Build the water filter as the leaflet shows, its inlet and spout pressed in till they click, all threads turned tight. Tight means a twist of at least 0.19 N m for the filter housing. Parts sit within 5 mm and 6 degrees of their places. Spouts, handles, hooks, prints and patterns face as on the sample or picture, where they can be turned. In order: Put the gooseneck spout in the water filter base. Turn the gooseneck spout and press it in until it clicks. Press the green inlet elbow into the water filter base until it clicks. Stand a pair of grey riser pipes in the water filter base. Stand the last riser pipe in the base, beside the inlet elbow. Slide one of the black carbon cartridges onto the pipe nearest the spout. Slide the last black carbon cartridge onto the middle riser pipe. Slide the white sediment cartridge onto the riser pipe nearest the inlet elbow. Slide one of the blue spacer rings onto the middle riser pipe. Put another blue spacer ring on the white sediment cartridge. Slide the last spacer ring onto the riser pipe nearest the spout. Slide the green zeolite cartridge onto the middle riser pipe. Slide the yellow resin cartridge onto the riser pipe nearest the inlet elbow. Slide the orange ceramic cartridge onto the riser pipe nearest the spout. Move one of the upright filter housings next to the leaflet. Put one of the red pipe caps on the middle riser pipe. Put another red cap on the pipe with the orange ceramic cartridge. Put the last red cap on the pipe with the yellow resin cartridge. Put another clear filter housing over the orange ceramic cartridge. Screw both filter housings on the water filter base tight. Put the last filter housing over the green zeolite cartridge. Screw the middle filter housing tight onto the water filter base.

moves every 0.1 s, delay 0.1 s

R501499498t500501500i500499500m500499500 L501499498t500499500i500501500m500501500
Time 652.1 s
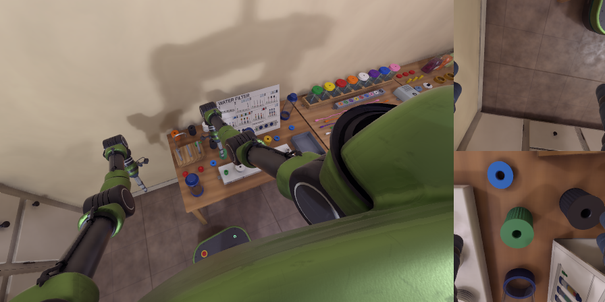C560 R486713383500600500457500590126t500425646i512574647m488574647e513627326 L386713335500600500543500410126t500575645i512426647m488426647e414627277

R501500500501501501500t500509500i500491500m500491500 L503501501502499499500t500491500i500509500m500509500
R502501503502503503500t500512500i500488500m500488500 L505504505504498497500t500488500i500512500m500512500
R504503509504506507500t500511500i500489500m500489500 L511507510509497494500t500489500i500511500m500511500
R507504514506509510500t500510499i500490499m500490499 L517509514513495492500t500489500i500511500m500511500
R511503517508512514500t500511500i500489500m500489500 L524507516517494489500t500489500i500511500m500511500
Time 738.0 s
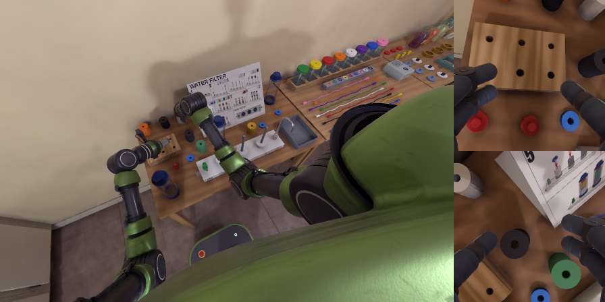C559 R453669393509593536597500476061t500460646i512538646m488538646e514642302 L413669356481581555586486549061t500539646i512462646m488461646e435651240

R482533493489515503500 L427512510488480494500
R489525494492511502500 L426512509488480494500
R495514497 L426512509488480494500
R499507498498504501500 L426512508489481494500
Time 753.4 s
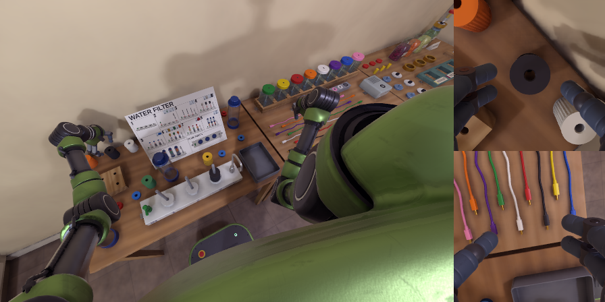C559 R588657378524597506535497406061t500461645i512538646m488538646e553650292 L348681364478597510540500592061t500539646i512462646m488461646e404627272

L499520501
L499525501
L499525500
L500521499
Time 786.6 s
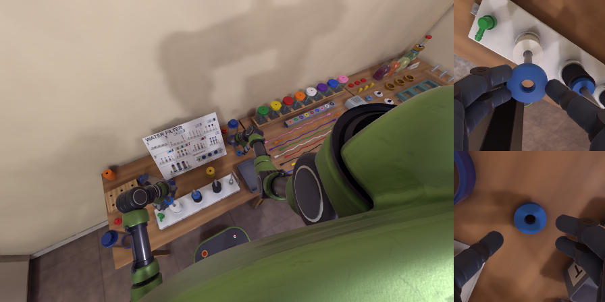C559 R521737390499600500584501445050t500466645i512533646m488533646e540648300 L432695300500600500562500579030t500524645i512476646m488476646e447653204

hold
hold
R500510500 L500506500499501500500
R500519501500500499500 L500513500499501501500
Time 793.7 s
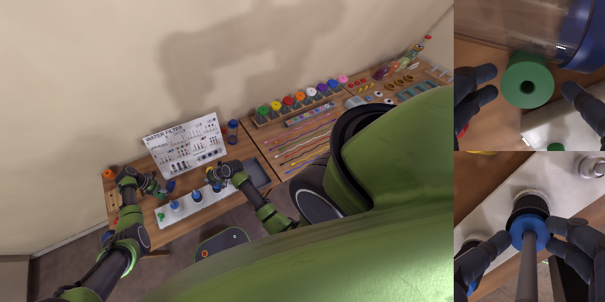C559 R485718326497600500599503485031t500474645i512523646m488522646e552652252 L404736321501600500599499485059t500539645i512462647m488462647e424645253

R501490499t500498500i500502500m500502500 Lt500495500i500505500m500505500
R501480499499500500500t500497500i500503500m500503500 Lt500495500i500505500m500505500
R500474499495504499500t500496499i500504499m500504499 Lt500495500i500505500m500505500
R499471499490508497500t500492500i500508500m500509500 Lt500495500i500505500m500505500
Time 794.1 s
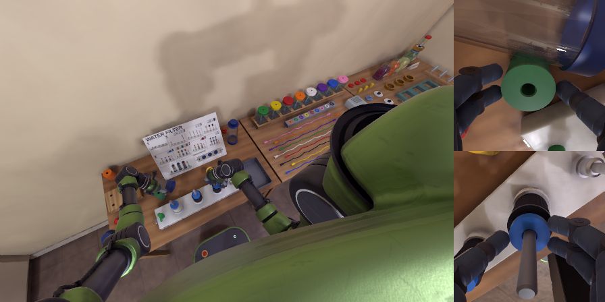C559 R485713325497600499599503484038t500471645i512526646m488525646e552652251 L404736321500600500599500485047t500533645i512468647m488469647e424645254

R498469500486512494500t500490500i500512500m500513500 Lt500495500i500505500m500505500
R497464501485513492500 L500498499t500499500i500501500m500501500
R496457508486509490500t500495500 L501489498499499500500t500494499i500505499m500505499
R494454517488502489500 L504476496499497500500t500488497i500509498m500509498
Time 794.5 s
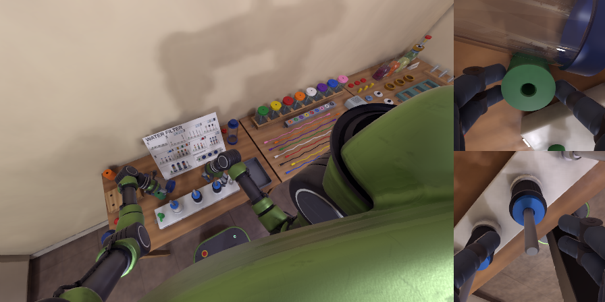C559 R484703326503599484596493473058t500462645i512537646m488537647e548653258 L404735321500600500599500485044t500531646i512470647m488470647e424645253

R493466527493493492500 L512459494499495500500t500484495i500512497m500512497
R493484534498485495500 L522447491500492500500
R492506535502480500500 L534440491500491500500t500485496i500514497m500514497
R491522534505477503500 L544439492500489500500
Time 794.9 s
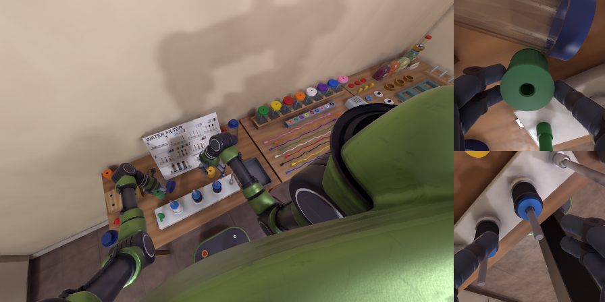C559 R483696335512597480598485484060t500461645i512538646m488538646e539654271 L409721319500600500600500492041t500529645i512470647m488471647e430649244

R489533531506477506500 L551440494500489500500
R488540529507477507500 L554443496500489500500
R487544527507477508500 L556445496501489500500
R487545525507478509500 L558447495500489499500
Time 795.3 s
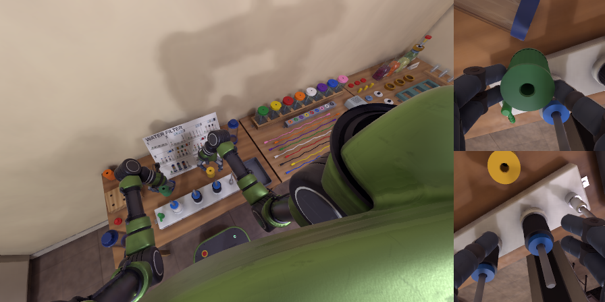C559 R479707345510599489599491509060t500461645i512538646m488538646e535653278 L425703318499600500600501504041t500529645i512470647m488471647e436652236

R488544522507478509500 L559449494500489499500
R490541519507480508500 L561452493500489499500
R493534513506483507500 L562457491500489499500
R496525508505487506500 L562465490500488499500
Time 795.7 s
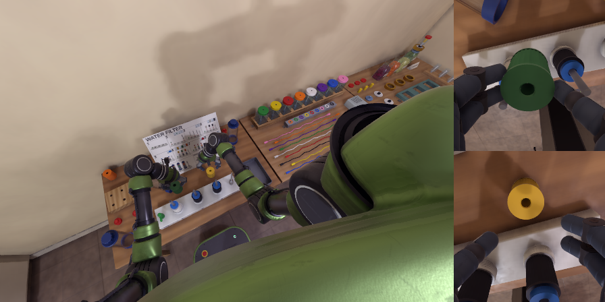C559 R475721352503600497595498530060t500461645i512538646m488538646e532652284 L443688316499600500599501516041t500529645i512470647m488471647e441653230

R498514504 L553481491500488499500
R499507501502496502500 L541496493500490499500
L525503495500493499500
hold
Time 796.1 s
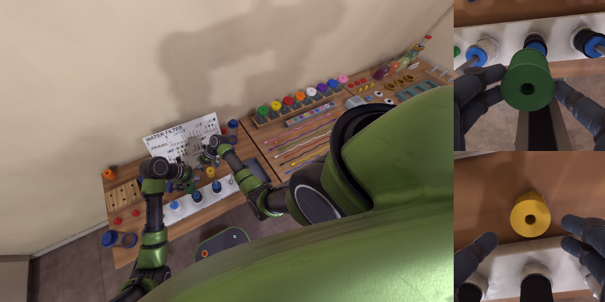C559 R474725353500600500593500537060t500461645i512538646m488538646e531652285 L457684313499600500596501527041t500529645i512470647m488471647e442654226

hold
R500499499 L501500499
hold
hold
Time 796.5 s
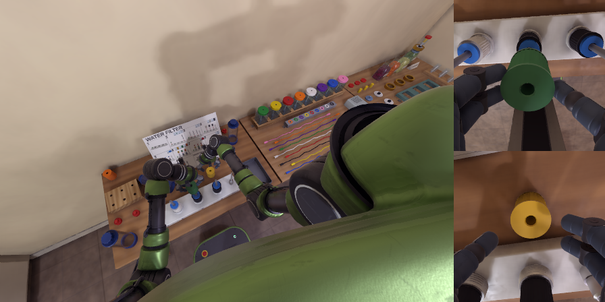C559 R474725353500600500593500537060t500461645i512538646m488538646e532652285 L459685313500600500596500529041t500529645i512470647m488471647e442654225

R501506499 L501505498501500502500
R501513499 L501509498501500503500
R501521499 L501514498501500503500
R500525499 L501516499
R500524499 L501522499
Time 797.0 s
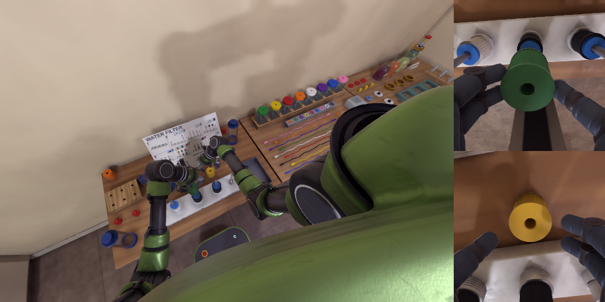C559 R474729353500600500593500537060t500461645i512538646m488538646e531651287 L459688313497600500596502529041t500529645i512470647m488471647e442654224

R500520499 L501528500
R500513499 L501535499
L501537499
L500532499
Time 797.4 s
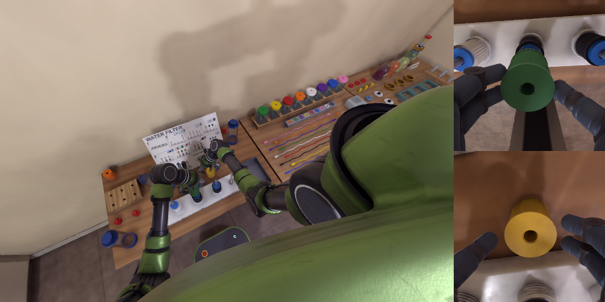C559 R474735353500600500593500537060t500461645i512538646m488538646e530651288 L459697313497600500596503529041t500529645i512470647m488471647e442654222

L500524499
L500514499
hold
hold
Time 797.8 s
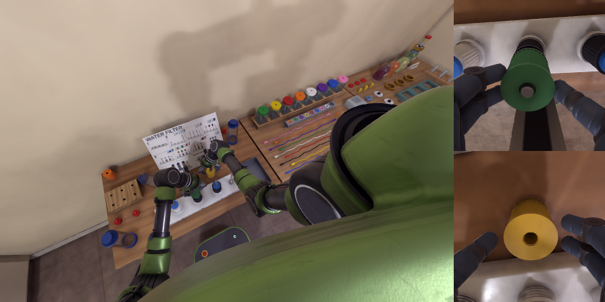C559 R474735353500600500593500537060t500461645i512538646m488538646e530651288 L459705313497600500596503529041t500529645i512470647m488471647e442654221

hold
hold
R500500499t500504500i500496500m500496500 Lt500489498i500510498m500510498
R500501500t500505500i500495500m500495500 L500496499t500496499i500504499m500504499
L500487499t500501500i500499500m500499500
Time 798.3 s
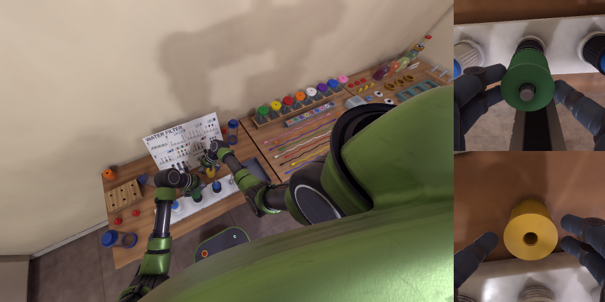C559 R474736353500600500593500537055t500464645i512536646m488536647e530651288 L459705313497600501596503529042t500530645i512470647m488471647e442654221

Rt500505500i500495500m500495500 L498475499t500502500i500498500m500498500
Rt500505500i500495500m500495500 L488461503501496501500t500503500i500496500m500496500
Rm500495500 L474453507501491501500t500504500i500496500m500496500
Rt500504500i500495500m500495500 L457456512502487501500t500507500i500493500m500492500
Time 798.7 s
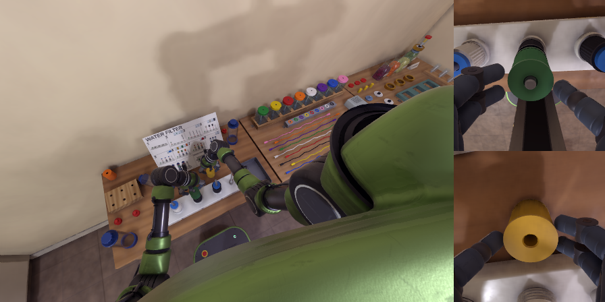C559 R474736353500600500593500537045t500469645i512531646m488531647e530651288 L456695314497600501595503532049t500533645i512467647m488467647e442654223

R500498499t500499500i500499500m500499500 L443465515502485501500m500494500
R499488498500499500500t500505499i500497499m500496499 L433476518502484502500
R496476496500498500500t500511497i500493498m500492498 L429483519501484503500
R487462489500495500500t500517495i500489497m500489497 L427489519501485503500
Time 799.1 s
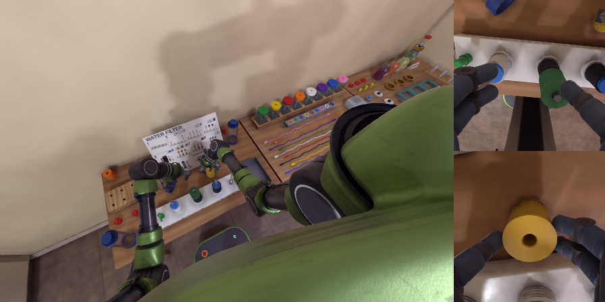C559 R474733353500600500593500537043t500470645i512529646m488529646e530651288 L437686320495600503588503547059t500539645i512462647m488462647e440653229

R478452481500492500500t500515496 L426492519502485503500
R467447473500489500500i500488497m500488497 L426494518502486503500
R461447468500488500500i500488498 L426496518502486503500
R456449463500488500500 L426497518502486503500
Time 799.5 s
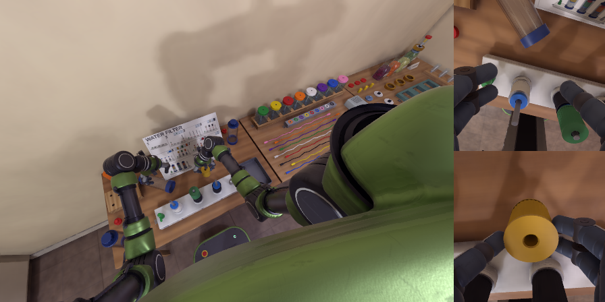C559 R465718347500600500589500546041t500471644i512529646m488529646e530652284 L414684327492600503580504560060t500539645i512462647m488462647e435652237

R454452461500488500500 L425497519502486503500
R454453459500488500500 L425497519503486503500
R455454457500488500500 L426497518503486503500
R458454455499488501500 L426497517503486503500
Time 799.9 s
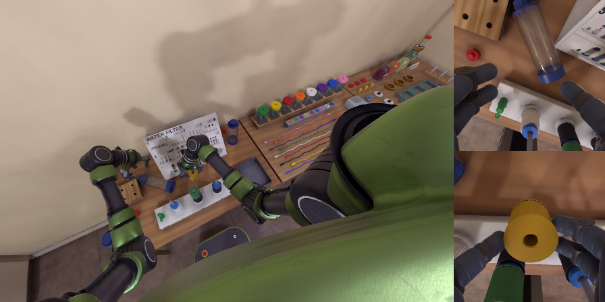C559 R451704335500600501582500558041t500471644i512529646m488529646e526651283 L391683334490599504569504572060t500539645i512462647m488462647e427648246

R460455452499488501500 L427497517503487503500
R466456447499488501500 L426497517503487503500
R471458443499488500500 L426497517503487503500
R476463439500488500500 L426496517503486503500
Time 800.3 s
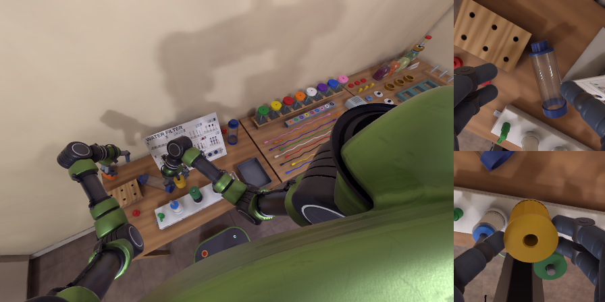C559 R439690319499600500574500568041t500471644i512529646m488529646e522650281 L368683340487599505558504581060t500539645i512462647m488462647e416643254

R480470439500488500500 L427496517503486504500
R486485448499488500500 L427496516504486504500
R491498461499490500500 L427495516504487504500
R496504476 L429495515504487504500
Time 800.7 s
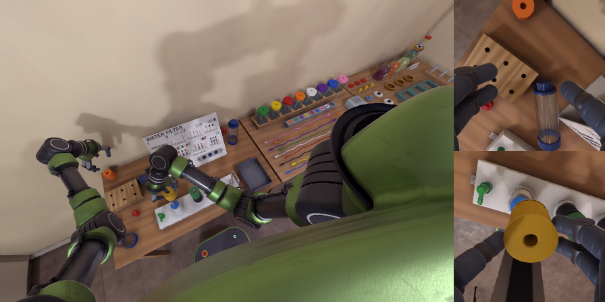C559 R433683303500600500564500577041t500471644i512529646m488529646e519650278 L344682346483598506545502589060t500539645i512462647m488462647e404634262

L433495514504487505500
L446495511503489504500
L460495508503491504500
L477496505
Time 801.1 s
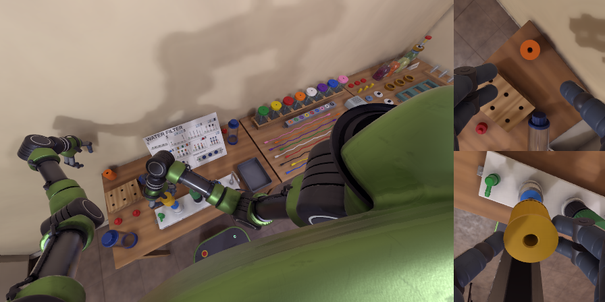C559 R433685300500600500562500578041t500471644i512529646m488529646e520650277 L325681350479597507534501594060t500539645i512462647m488462647e393622268

L489497502
hold
hold
hold
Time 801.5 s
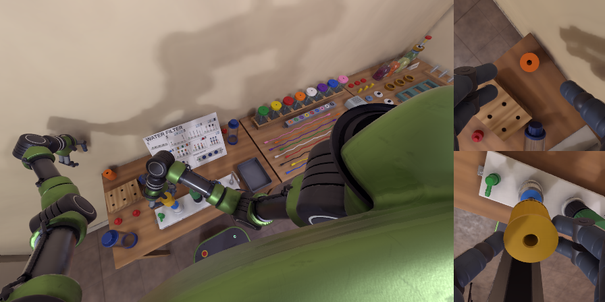C559 R432685300500600500562500578041t500471644i512529646m488529646e520650277 L322681351477597508531500595060t500539645i512462647m488462647e391620269

L502499499
hold
hold
R502499500
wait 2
R503506500502500500500
R503512500503500501500
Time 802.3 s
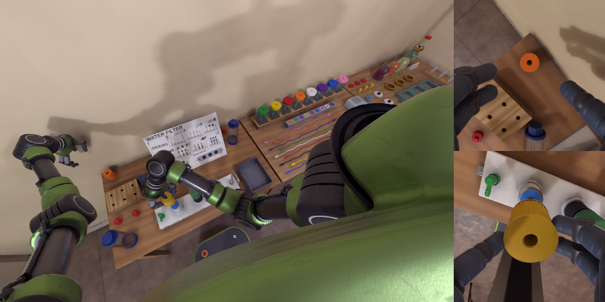C559 R433685300500600500562500578041t500471644i512529646m488529646e520650277 L322681351477597508531500595060t500539645i512462647m488462647e391620269

R503516499
R503517499
R502522499
R502529499
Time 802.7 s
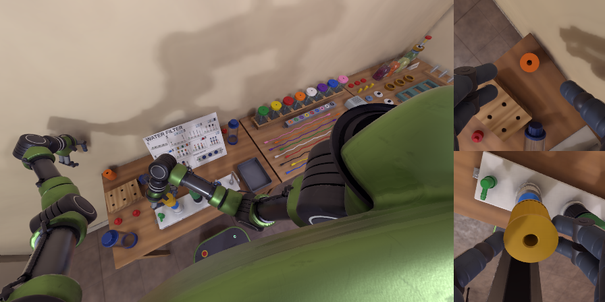C559 R433690300499600502562499578041t500471644i512529646m488529646e522651276 L322681351477597508531500595060t500539645i512462647m488462647e391620269

R501535499
R501537499
R501531499
R502524499
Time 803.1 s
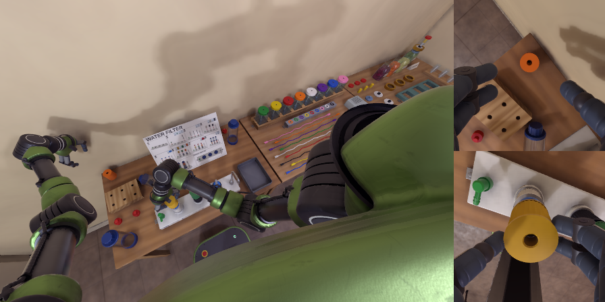C559 R433702300499600502562499578041t500471644i512529646m488529646e523651276 L322681351477597508531500595060t500539645i512462647m488462647e391620269

hold
R502506499
hold
hold
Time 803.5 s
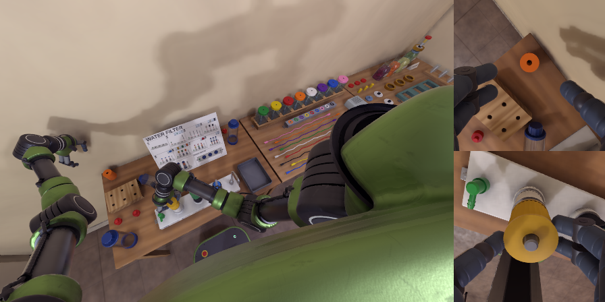C559 R433705300499600502562499578041t500471644i512529646m488529646e523651276 L322681351477597508531500595060t500539645i512462647m488462647e391620269

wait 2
Rt500507499i500494499m500494499 L503498503
R501497500t500499500i500499500m500500501 L504497505
R501488500t500499500i500502500m500502500 L504497505
R502477501500501500500t500498500i500503500m500503500 L503497503
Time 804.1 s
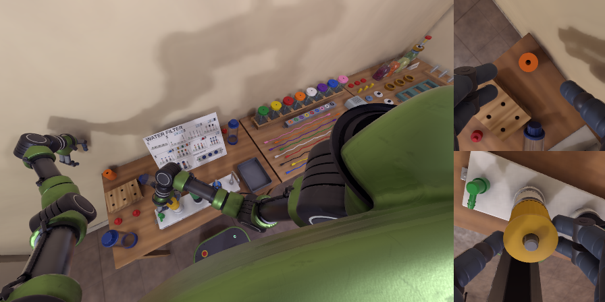C559 R433704300499600502562499578044t500469645i512530647m488530647e523651276 L322680352477597508531500595060t500539645i512462647m488462647e391620270

R506461508500506500500t500497500i500504500m500504500
R511450517499512500500t500492500i500508500m500507500
R519447529498518499500
R525451540498522499500i500505500
